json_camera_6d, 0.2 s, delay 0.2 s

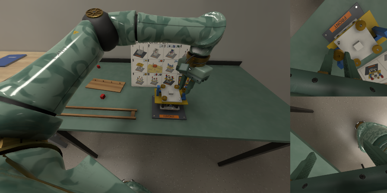R 439 179 173, 0 69 72, -52 62 -59, 110. L 171 -33 420, -1 69 72, -54 -61 58, 23. Base. Head 29 46. Camera 446, 0 -70 -72
{"right": {"position": [0.439, 0.179, 0.173], "rotation": [0.854, 0.374, -0.363, -0.521, 0.616, -0.590], "gripper": 0.110}, "left": {"position": [0.171, -0.033, 0.420], "rotation": [-0.842, 0.386, -0.378, -0.540, -0.608, 0.582], "gripper": 0.023}, "base": [0.000, 0.000, 0.000], "head": [0.499, 0.799]}

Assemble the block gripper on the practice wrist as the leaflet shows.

{"right": {"position": [0.438, 0.179, 0.173], "rotation": [0.853, 0.374, -0.363, -0.521, 0.616, -0.590], "gripper": 0.110}, "left": {"position": [0.173, -0.020, 0.432], "rotation": [-0.829, 0.404, -0.388, -0.560, -0.593, 0.578], "gripper": 0.000}, "base": [0.000, 0.000, 0.000], "head": [0.498, 0.800]}
